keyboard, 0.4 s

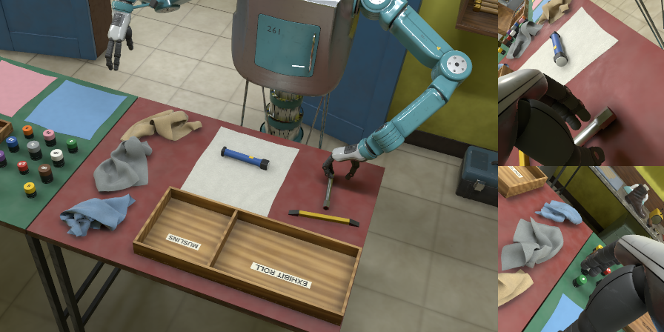R -337 1020 1488, 0 100 0, -29 0 -96, 96, tips 15 -12 123, 21 106 124, 4 106 125. L 353 1218 1205, 0 100 0, 97 0 -25, 34, tips 15 -22 124, 21 -71 125, 4 -71 125. Base. Camera 2025, 4 70 71, 100 -6 0

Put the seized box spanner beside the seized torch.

L> a28 f12 s30 q1
